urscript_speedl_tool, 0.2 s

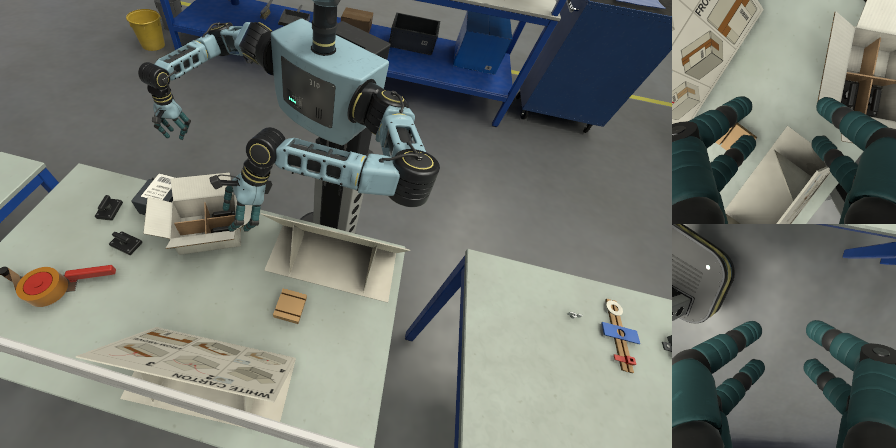R -518 870 993, 0 100 0, -100 0 9, 34, tips 19 -25 131, 19 25 131, -19 25 131, -19 -25 131. L -192 698 502, -39 90 -16, -38 0 92, 49, tips 19 33 131, 19 -33 131, -19 -33 131, -19 33 131. Base. Camera 1835, 6 81 58, 100 -8 0

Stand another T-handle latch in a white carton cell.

speedl(in_tool([-0.002, 0.001, 0.000, 0.00, 0.00, 0.00]), a=5) # right
rq_move(178) # right
set_thumb([0.000, 0.000, 0.000]) # right
set_index([0.000, 0.000, 0.000]) # right
set_middle([0.000, 0.000, 0.000]) # right
set_ring([0.000, 0.000, 0.000]) # right
speedl(in_tool([0.000, 0.000, 0.000, 0.00, 0.00, 0.00]), a=5) # left
rq_move(141) # left
set_thumb([0.000, 0.000, 0.000]) # left
set_index([0.000, 0.000, 0.000]) # left
set_middle([0.000, 0.000, 0.000]) # left
set_ring([0.000, 0.000, 0.000]) # left
set_base([-0.044, -0.199, 0.50])
